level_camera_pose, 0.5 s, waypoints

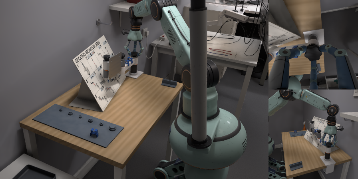R 27 596 1575, 0 100 0, 91 0 42, 42, tips 0 -28 146, 25 14 146, -25 16 146. Base. Camera 1529, 2 48 88, 100 -5 0
R507649644500600500591500542042t500500500i500500500m500500500 B500500500

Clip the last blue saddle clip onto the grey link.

R507649644500600500595500531027t500527487i464489480m528473479
